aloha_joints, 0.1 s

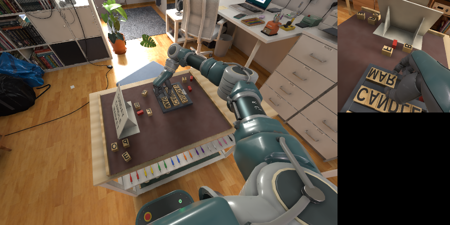R joints 74 35 -80 51 121 -92 -68, 558 -173 40, -41 0 -91, 1 100 0, 17, tips 16 24 124, 16 67 125, 7 45 63, -10 43 56, -22 41 51. Torso joints 579. Base. Camera 122 -30 550, 54 -21 -81, -36 -93 0
[1.288, 0.611, -1.400, 0.896, 2.118, -1.614, -1.179, 0.17, 0.016, 0.024, 0.124, 0.016, 0.067, 0.125, 0.007, 0.045, 0.063, -0.010, 0.043, 0.056, -0.022, 0.041, 0.051, 0.579, 0.000, 0.000, 0.000]

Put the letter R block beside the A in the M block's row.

[1.307, 0.624, -1.389, 0.926, 2.117, -1.622, -1.145, 0.21, 0.016, 0.021, 0.124, 0.016, 0.070, 0.125, 0.007, 0.045, 0.063, -0.010, 0.043, 0.055, -0.021, 0.041, 0.051, 0.579, 0.000, 0.000, 0.000]
